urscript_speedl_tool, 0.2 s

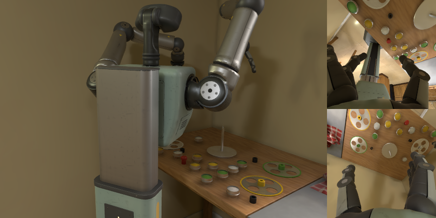R 361 93 1314, 0 100 0, -91 0 42, 126, tips 0 -75 145, 23 74 147, 0 74 147, -23 74 147. L 69 265 1433, -4 97 -26, 99 0 -13, 78, tips 0 53 145, 23 -102 129, 0 -43 147, -23 -102 129. Base. Camera 582, 0 22 98, 100 -1 0

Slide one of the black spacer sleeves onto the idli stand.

speedl(in_tool([0.000, 0.000, 0.000, 0.00, 0.00, 0.00]), a=5) # right
rq_move(0) # right
set_thumb([0.000, 0.000, 0.000]) # right
set_index([0.000, 0.000, 0.000]) # right
set_middle([0.000, 0.000, 0.000]) # right
set_ring([0.000, 0.000, 0.000]) # right
speedl(in_tool([0.071, 0.013, 0.197, -0.10, -0.29, -0.33]), a=5) # left
rq_move(126) # left
set_thumb([0.000, -0.029, -0.002]) # left
set_index([0.000, 0.000, 0.000]) # left
set_middle([0.000, 0.003, 0.000]) # left
set_ring([0.000, 0.000, 0.000]) # left
set_base([0.000, 0.000, 0.00])
